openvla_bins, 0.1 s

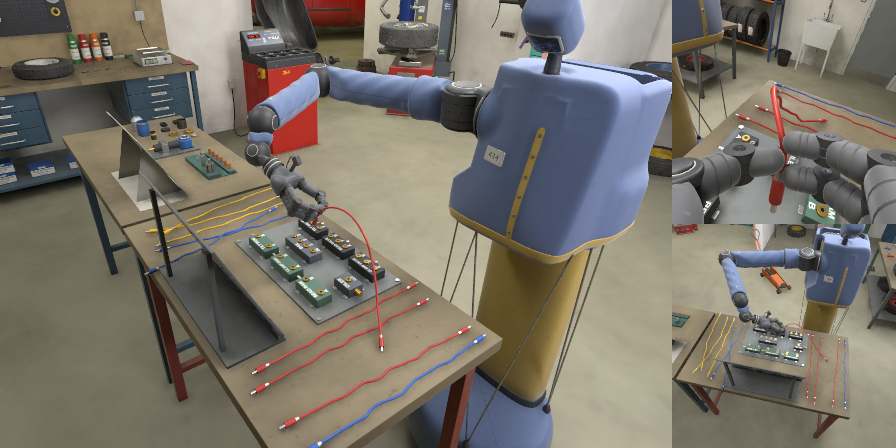R -45 -30 1278, 70 67 -25, -56 30 -77, 0, tips 0 -11 159, 15 8 161, -15 9 160. Base. Camera 830, 1 -86 -51

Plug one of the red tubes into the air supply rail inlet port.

127 140 139 127 129 126 0 128 128 128 128 128 128 128 128 128 128 128 128
